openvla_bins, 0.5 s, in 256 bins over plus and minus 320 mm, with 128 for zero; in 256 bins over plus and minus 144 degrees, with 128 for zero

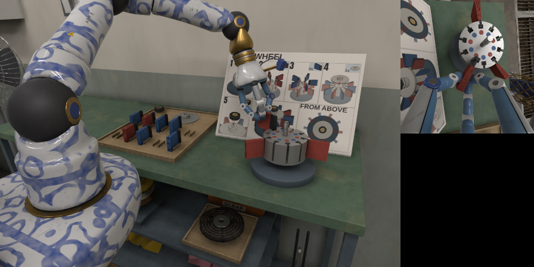R 170 -50 747, 30 95 11, -85 32 -41, 7, tips 0 -18 147, 8 4 144, -6 5 145. Base. Camera 411, -5 -90 -43

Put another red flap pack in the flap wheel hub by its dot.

128 131 129 129 128 128 0 128 128 128 128 128 128 128 128 129 128 128 128
